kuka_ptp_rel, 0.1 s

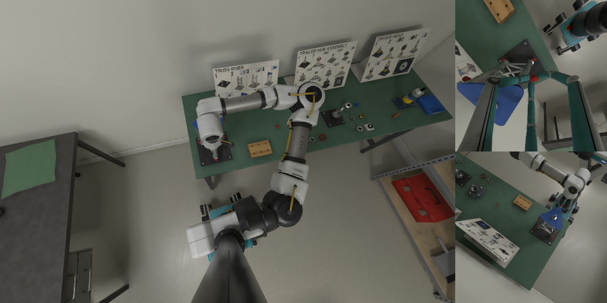R joints 110 37 -92 122 -82 90 152, 384 -59 1069, 16 -2 -99, -39 92 -8, 14, tips 0 -9 200, 18 10 199, -8 5 201. Torso joints 367. Base. Camera 55 -24 1866, 34 -11 -93, -31 -95 0

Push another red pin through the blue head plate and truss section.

PTP_REL {A1 -0.09, A2 -0.03, A3 -0.04, A4 -0.45, A5 -0.11, A6 0.02, A7 -0.41}
GRIP(0.3)
